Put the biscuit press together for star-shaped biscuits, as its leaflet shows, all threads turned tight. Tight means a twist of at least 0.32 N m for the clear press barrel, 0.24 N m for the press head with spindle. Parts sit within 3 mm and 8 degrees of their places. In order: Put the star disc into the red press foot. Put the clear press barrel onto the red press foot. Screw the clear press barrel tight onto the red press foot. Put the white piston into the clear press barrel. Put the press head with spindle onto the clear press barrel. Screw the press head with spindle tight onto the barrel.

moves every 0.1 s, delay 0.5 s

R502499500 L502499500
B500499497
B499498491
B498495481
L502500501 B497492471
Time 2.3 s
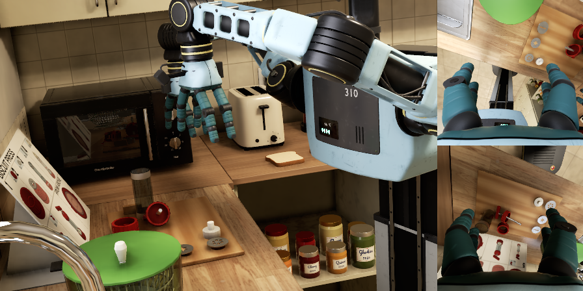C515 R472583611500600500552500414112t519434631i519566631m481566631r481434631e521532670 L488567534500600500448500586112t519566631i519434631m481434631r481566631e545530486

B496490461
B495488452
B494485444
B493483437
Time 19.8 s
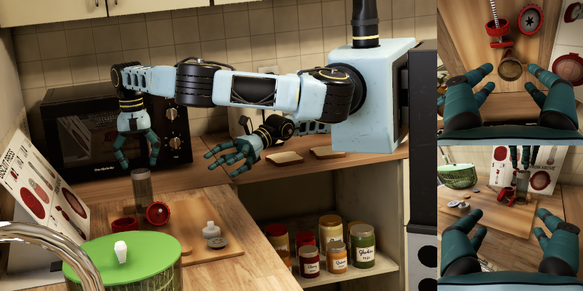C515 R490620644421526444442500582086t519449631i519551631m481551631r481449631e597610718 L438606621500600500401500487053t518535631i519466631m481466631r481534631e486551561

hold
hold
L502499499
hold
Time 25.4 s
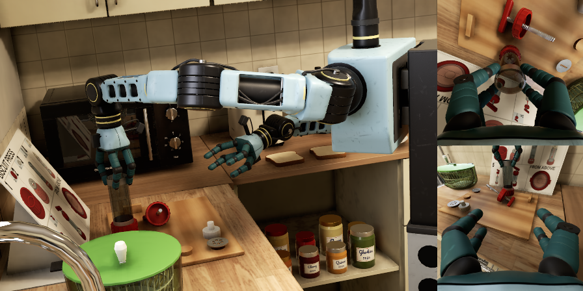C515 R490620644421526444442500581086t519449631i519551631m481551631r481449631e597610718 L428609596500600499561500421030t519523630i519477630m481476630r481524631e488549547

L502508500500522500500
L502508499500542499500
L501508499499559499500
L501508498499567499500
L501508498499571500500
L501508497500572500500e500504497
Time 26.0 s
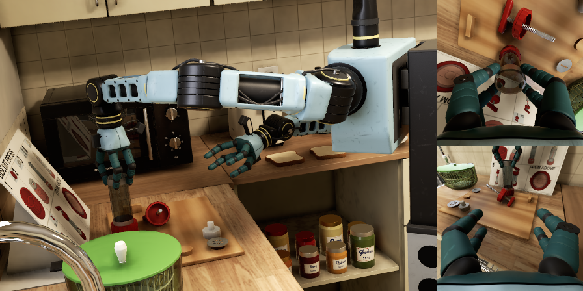C515 R490620644421526444442500581086t519449631i519551631m481551631r481449631e596610718 L428609596500600499560500420030t519523630i519477630m481477630r481524631e488549547

L501508497500572499500e500503499
L501508497499572499500
L500508497499572500500
L500508497499572500500
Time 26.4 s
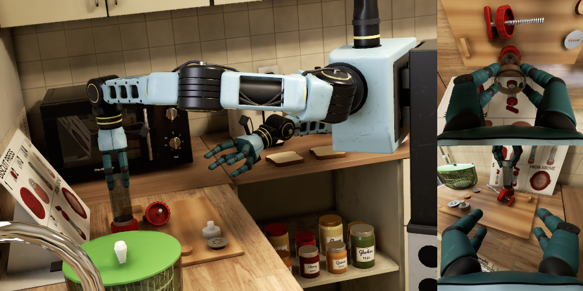C515 R490620644421526444442500581086t519449631i519551631m481551631r481449631e596610718 L429610596499600499512499401030t519523630i519477630m481477630r481524631e487551547

L500508497499572500500
L499508497499572500500
L499508497499572500500
L498508497500572500500
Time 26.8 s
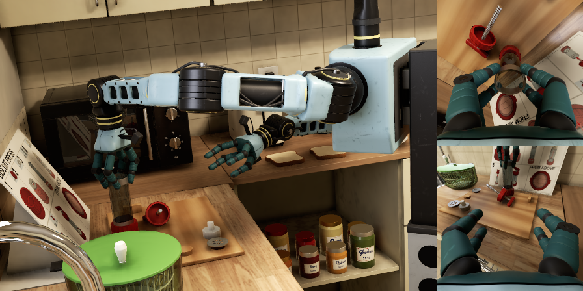C515 R491620644421526444442500582086t519449631i519551631m481551631r481449631e596610718 L429610596499600500438500422030t519523630i519477630m481477630r481524631e488551546

L498508497500572500500
L498508498500572500500e499503502
L498508498499572500500
L498508499499572500500
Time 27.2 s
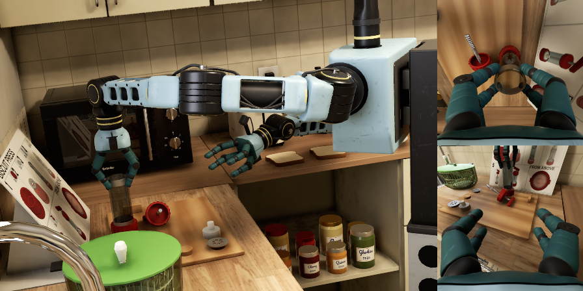C515 R491620644421526444442500582086t519449631i519551631m481551631r481449631e596610718 L428610596499600501401499489030t519523630i519477630m481477630r481524631e487553546

L498508499499572500500
L498508499500572500500
L498508499500571500500
L499508500500571500500
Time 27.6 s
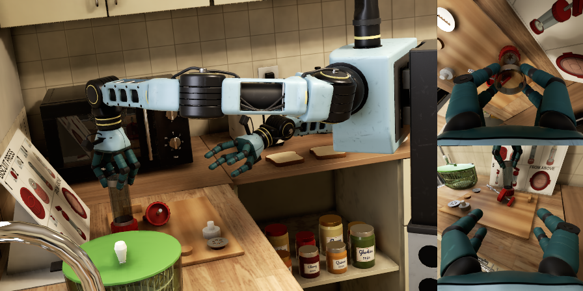C515 R491619644421526444442500582086t519449631i519551631m481551631r481449631e596610718 L428610596500600501422499562030t519523630i519477630m481477630r481524631e487554546

L499508500500572500500
L500508500500572500500
L500508500500572500500e499502501
L501508500500572500500e500502499
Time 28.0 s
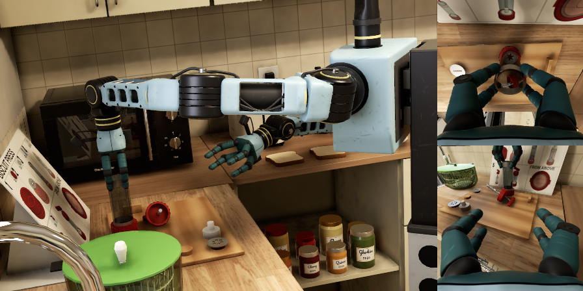C515 R491619644421526444442500581086t519449631i519551631m481551631r481449631e596610718 L428610596500600501489499599030t519523630i519477630m481477630r481524631e487554547

L501508500500572500500e500503499
L501508500500572499500e500503500
L502508500500572499500
L502508500500569499500
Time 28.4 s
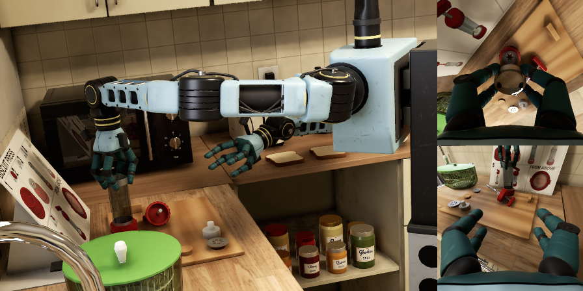C515 R491619644421526444442500581086t519449631i519551631m481551631r481449631e596610718 L428610596501600500562500578030t519523630i519477630m481477630r481524631e487555548

L502508500500551500500
hold
hold
hold
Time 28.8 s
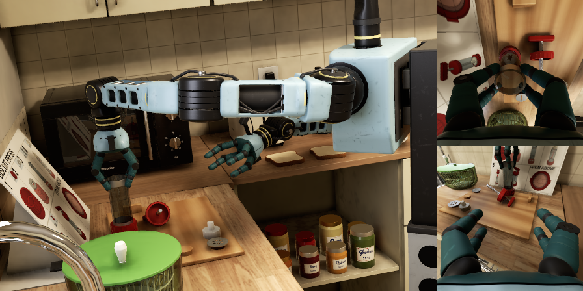C515 R491620644421526444442500581086t519449631i519551631m481551631r481449631e596610718 L428610596500600500599500511030t519523630i519477630m481477630r481524631e487555548

hold
hold
Rt500505500i500495500m500496500r500505500 L501503500
L501497500500499499500
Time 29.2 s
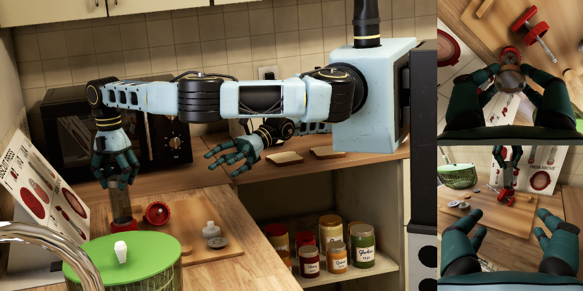C515 R490620644421526444442500581086t519449631i519551631m481551631r481449631e596610718 L428610596500600500588500452030t519523630i519477630m481477630r481524631e487556547

Rt500505500m500495500 L501487500500494499500
Rt500504500i500495500m500495500r500505500 L502475500500485499500
Rt500513499i500481499m500481499r500519499 L502462500500471500500
Rt500505500i500494500m500494500r500506500 L504454501500458501500
Rt500497500i500503500m500503500r500497500 L507452504500448501500
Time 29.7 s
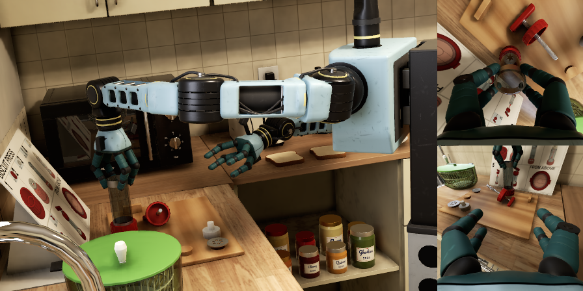C515 R490620644421526444442500582084t519450631i519550631m481550631r481450631e596610718 L428610596500600500586500450030t519523630i519477630m481476630r481524631e487556547

Rr500491500 L512455508500444500500
L520464516500443500500e503481505
L528475523500443500500
L535485528499442500500
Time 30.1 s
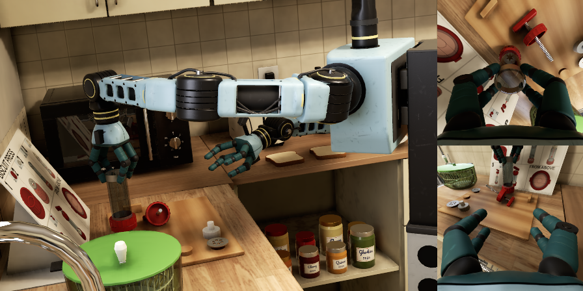C515 R490620644421526444442500582068t519458631i519542631m481542631r481458631e597610718 L428605596501600500593499462030t519523630i519477630m481476630r481524631e487554547

L538492530500442500500
L539497532500442500500
L539499532501442500500
L539500532501442500500
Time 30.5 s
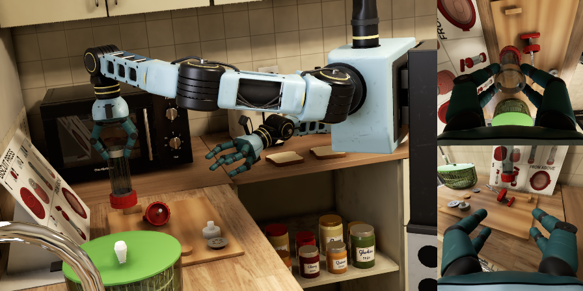C515 R490620644421526444442500582072t519456631i519544631m481544631r481456631e597610718 L431591598500600500598500520030t519523630i519477630m481476630r481524631e488548548

L540500532501442499500e501491507
L540500532501442499500
L540501531500442499500
L538506531501442500500
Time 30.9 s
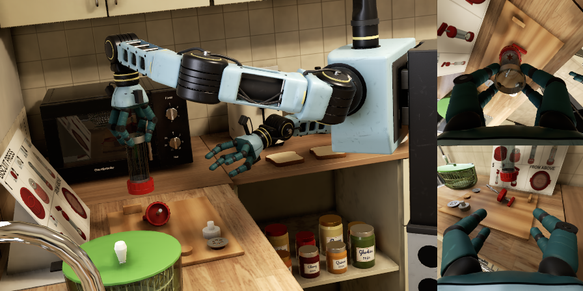C515 R490620644421526444442500581073t519455631i519544631m481545631r481455631e596610718 L442587607499600500567501574030t519523630i519477630m481476630r481524631e489545548

L536513529501442500500
L531524525501442500500
R500500499 L525532519501442499500e497502511
R495504495 L517538512501445499500e497504508
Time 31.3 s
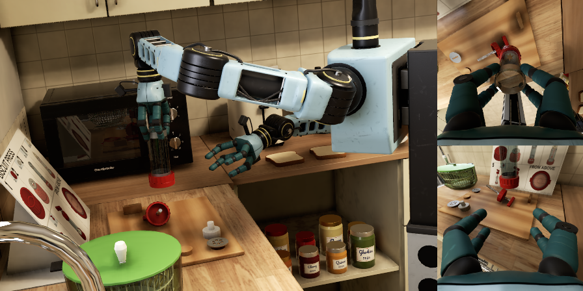C515 R490620644421526444442500581073t519455631i519544631m481545631r481455631e596610718 L454587617499600500509500600030t519523630i519477630m481476630r481524631e489542549

R488510489 L510539506501449499500
R479517482 L505533502501458500500
R473522477 L502526500501468500500
R470524475 L501518500501480500500
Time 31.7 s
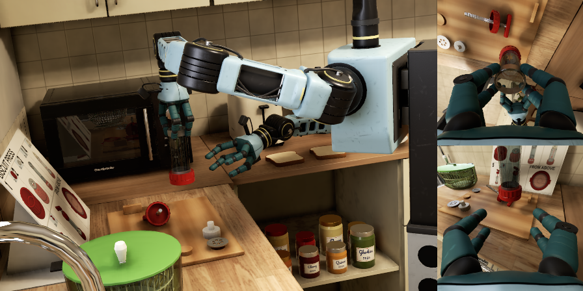C515 R490620644421526444442500582073t519455631i519544631m481545631r481455631e596610718 L466591626499600500448499585030t519523630i519477630m481476630r481524631e489541553

R470523475 L501514499
R473520477 L502510500500496500500
R477517480 L502508500
R482513485 L502505500
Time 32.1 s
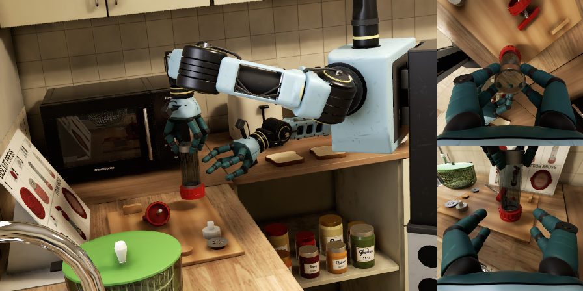C515 R487622642421526444442500581073t519455631i519544631m481545631r481455631e593612715 L470603629499600500410499543030t519523630i519477630m481476630r481524631e488542555

R487509489
R492505494
hold
hold
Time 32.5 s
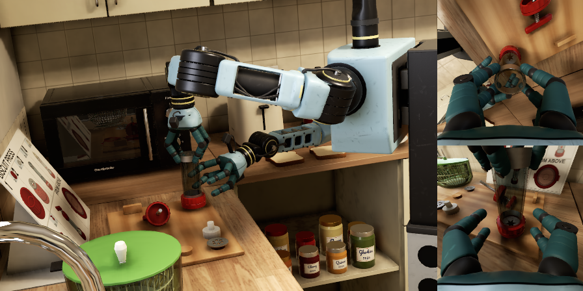C515 R476630634421526444442500581073t519455631i519544631m481545631r481455631e584615707 L470609629499600501404499527030t519523630i519477630m481476630r481524631e488544555

hold
hold
Rm500485500r500515500
hold
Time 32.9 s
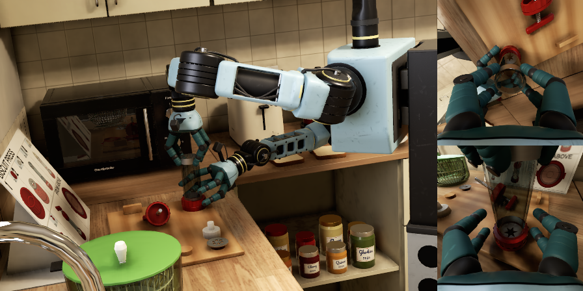C515 R471633630421526444442500581073t519455631i519544631m481545631r481455631e579616702 L470610629499600500404499527030t519523630i519477630m481476630r481524631e488544555

hold
Rm500485498r500514499
Rm500482497r500518498
hold
hold
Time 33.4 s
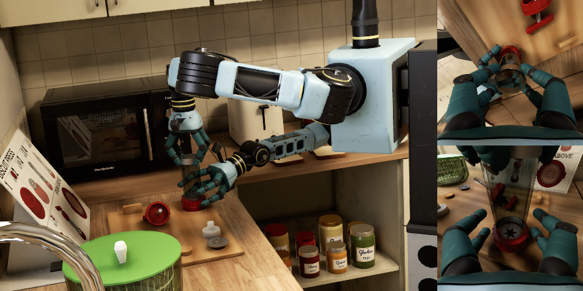C515 R470634630421526444442500582073t519455631i519544631m481542631r481458631e578616702 L470610629499600500404499527030t519523630i519477630m481476630r481524631e488544555

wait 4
R502499499
hold
hold
hold
L500500500500523500500
L500500500500545500500
L500500501500564500500e498506501
L501500501501571500500
L501500501501573500500
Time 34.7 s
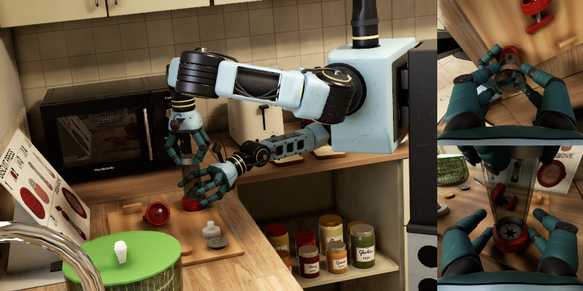C515 R471634630421526444442500581073t519455631i519544631m481538631r481463632e578616702 L470610629499600500404499527030t519523630i519477630m481476630r481524631e488544555

R502499500500500501500 L501500501501574500500
L501500501501574501500
L501500502501575501500e499504502
L501500502501575501500
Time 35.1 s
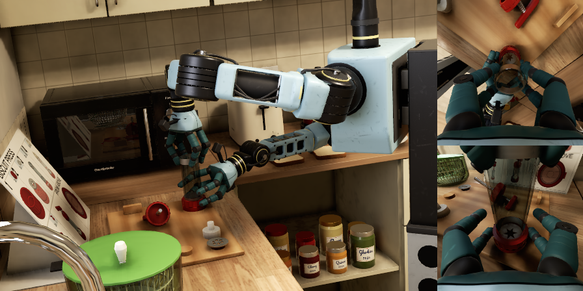C515 R471634630421526444442500582073t519455631i519544631m481538631r481463632e578616702 L470610629500600500426500567030t519523630i519477630m481476630r481524631e487546555

L502500502501575501500
L502500502500574500500
L502500501500574500500
R501499499 L502500501500574500500
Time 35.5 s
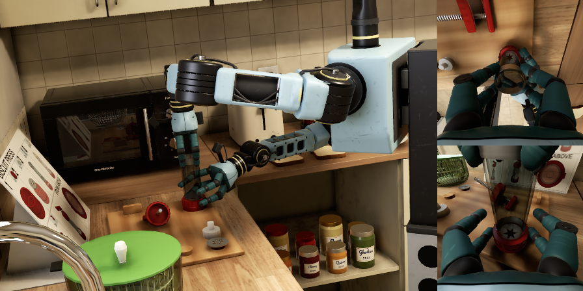C515 R471634630421526444442500582073t519455631i519544631m481538631r481463632e579616702 L470610629501600501498499600030t519523630i519477630m481476630r481524631e487548555

L502500501501574500500e499504501
L503500500501574500500
L503500500501574500500
L503501499500574500500
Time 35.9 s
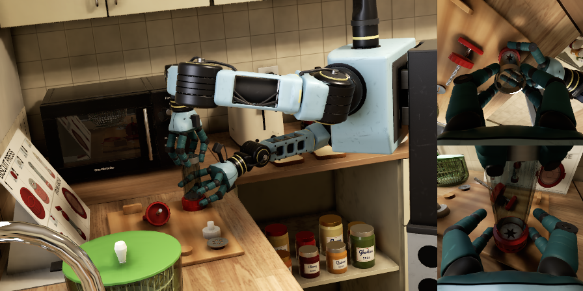C515 R471634630421526444442500582073t519455631i519544631m481539631r481464632e579616702 L470610630501600500572499569030t519523630i519477630m481476630r481524631e486549555

L502501499500574500500
L502501499500575500500e499504501
L502500500500571500500
L502500500500552500500
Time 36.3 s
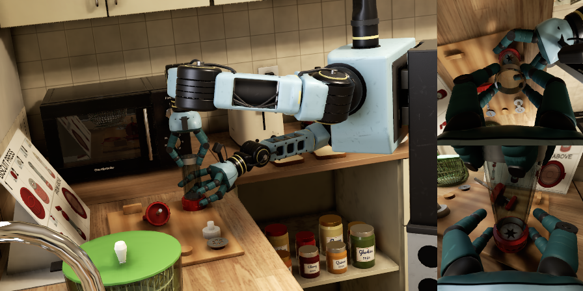C515 R471634630421526444442500582073t519455631i519544631m481539631r481464632e579616702 L470610630501600500600499494030t519523630i519477630m481476630r481524631e486551555

hold
L502500500500512500500
hold
hold
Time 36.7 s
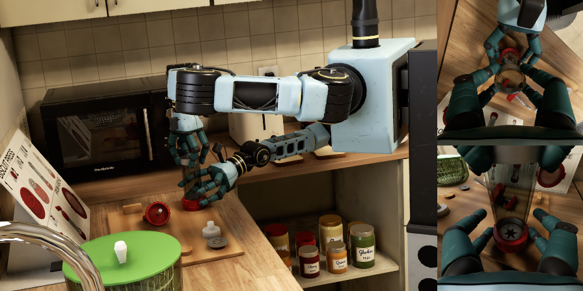C515 R471634630421526444442500582073t519455631i519544631m481538631r481464632e579616702 L470611630500600499564500423030t519523630i519477630m481476630r481524631e486553555

hold
Lt500495499i500509498m500509498r500491498
Lt500501500i500501500m500501500r500501500
Lt500502500i500498500m500498500r500502500
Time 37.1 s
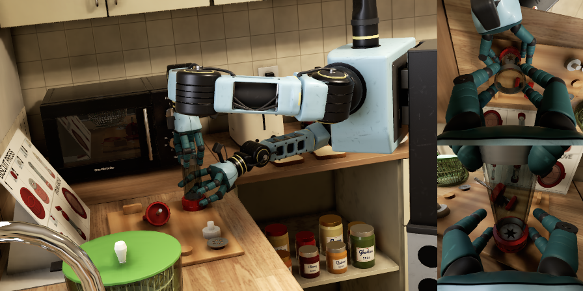C515 R471634630421526444442500582073t519455631i519544631m481538631r481464632e579616702 L471611630500600499534499406030t519523630i519477630m481476630r481524631e486553555

L501501500t500504500i500496500m500496500r500503500
Lt500506500i500493500m500493500r500505500
Lt500507501i500493500m500492500r500506500
Lt500504501i500495500m500495500r500505500
Lr500502500
L501499500500488500500
L500498500501468500500
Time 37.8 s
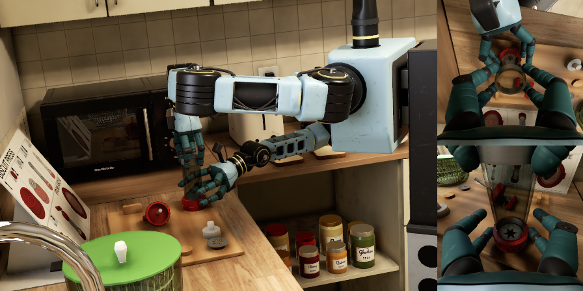C515 R471634630421526444442500582073t519455631i519544631m481538631r481463632e579616702 L471611630500600499533499406037t519527630i519474631m481474631r481528631e486553555

L499498500501449500500
L499498500501437500500e501495500
L500499500500433500500
L501499500500431500500
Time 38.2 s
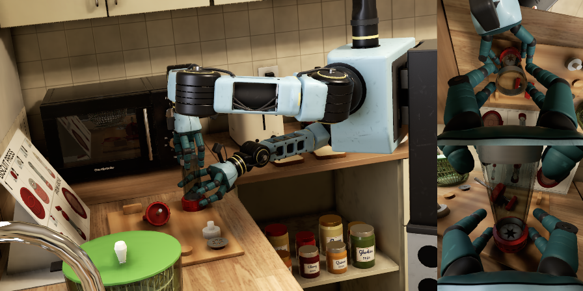C515 R471634630421526444442500582073t519455631i519544631m481538631r481463632e579616701 L471611630500600499534500406047t519532631i519468631m481468631r481532631e486553555

L502499500500431500500
L502499500500430500500
L501499500500431500500e501494501
L501499500500431500500
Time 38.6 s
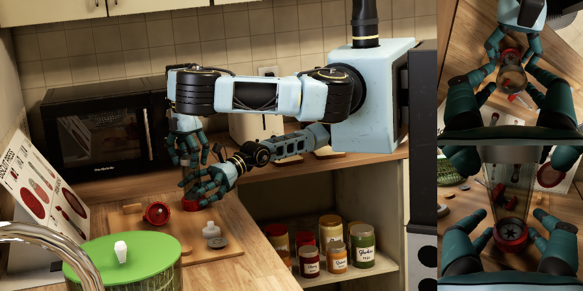C515 R471634630421526444442500582073t519455631i519544631m481538631r481463632e579616701 L470611630500600500577500436047t519532631i519468631m481468631r481532631e486553555

L501499500500431500500
L502500500500430500500
L502499500500430500500
L501499500500431500500e501494502
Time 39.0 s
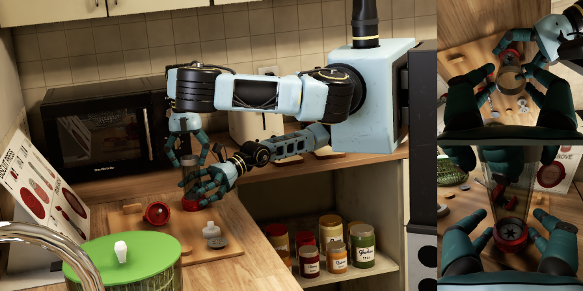C515 R471634630421526444442500582073t519455631i519544631m481538631r481463632e579616701 L470611630500600500600500507047t519532631i519468631m481468631r481532631e486552555

L501499500500431500500
L501500500499431500500
L502499500499430500500
L502499500499430500500
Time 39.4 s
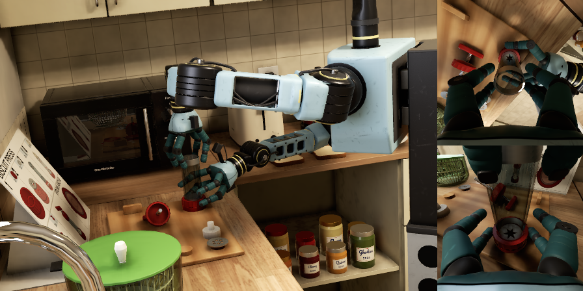C515 R471634630421526444442500582073t519455631i519544631m481538631r481463632e579616701 L470611630500600500567499574047t519532631i519468631m481468631r481532631e486550555

L502499500500430500500e501494503
L501499500500431500500
L501499500500442500500
L501499500500463500500
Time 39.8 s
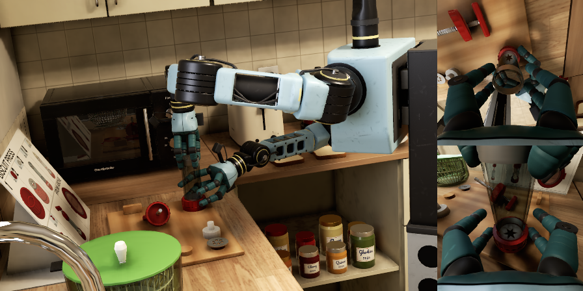C515 R471634630421526444442500582073t519455631i519544631m481538631r481463632e579616701 L470611630500600500497500600047t519532631i519468631m481468631r481532631e487548555

L502500500500482500500
hold
hold
hold
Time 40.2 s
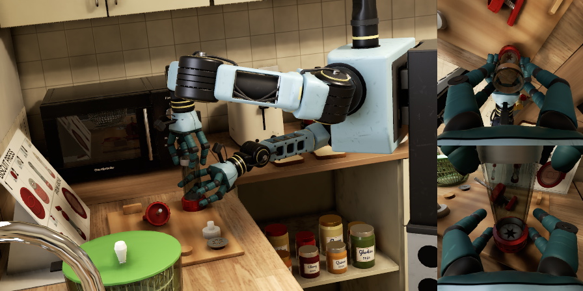C515 R471634630421526444442500582073t519455631i519544631m481538631r481463632e579616701 L470611630500600500428500569047t519532631i519468631m481468631r481532631e487546555

Lt500494500i500506500m500505500r500494500
Lt500488500i500512500m500512500r500488500
Lt500488500r500488500
L501499500t500499500i500501500m500507500r500493500
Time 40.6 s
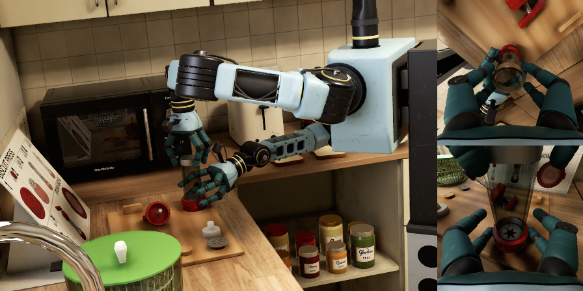C515 R471634630421526444442500582073t519455631i519544631m481538631r481463632e579616701 L470611630500600500414500551047t519532631i519468631m481468631r481532631e487546555

L501500500t500495498i500511497m500506498r500494498
L501503500t500489496i500519494m500514495r500488495
L501506500t500488496i500520494m500514495r500487495
L501508500
L501510500t499487496i500522493m500516495r500486495
